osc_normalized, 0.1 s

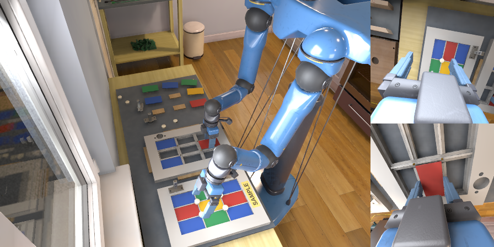R 354 -3 44, 4 6 -100, 1 -100 -6, 55. L 528 397 219, 37 14 -92, 3 -99 -14, 94. Base. Camera 701 870 1152, -17 -67 -72, -96 26 -1

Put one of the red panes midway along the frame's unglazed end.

[0.000, 0.002, -0.008, -0.047, 0.022, 0.000, 0.05, 0.000, 0.000, 0.000, 0.000, 0.000, 0.000, -1.00, 0.000, 0.000, 0.000]
